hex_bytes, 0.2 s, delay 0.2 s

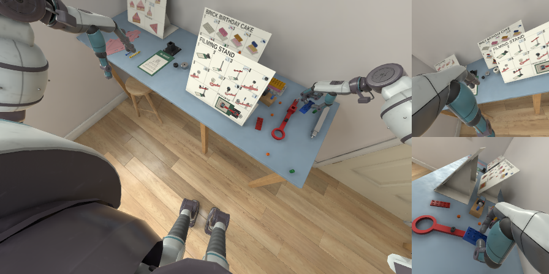R 526 576 437, -4 100 -6, -66 2 75, 8, tips 24 37 134, 27 76 136, 9 56 78. L -306 333 449, 0 100 0, -31 0 -95, 119, tips 21 14 152, 30 -130 154, 6 -130 154. Base. Camera 679, 0 91 41, 100 0 0

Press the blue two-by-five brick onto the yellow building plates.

7C793C7D07D07FD9D8FFF800800800800800800800800800800800800800800800000800800800800800800800800800800800800
